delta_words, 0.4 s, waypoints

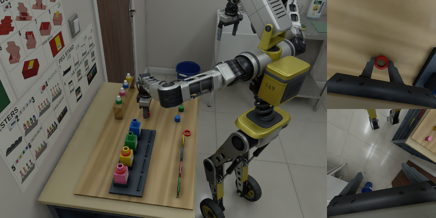R 373 604 1388, 0 100 0, -82 0 -57, 110. L -70 877 1015, 0 100 0, -14 0 -99, 37. Base. Camera 899, 1 64 77, 100 -2 0

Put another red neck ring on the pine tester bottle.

R right 0 L right 3 up 51 near 25 tipaway 0 close 10 B499500500
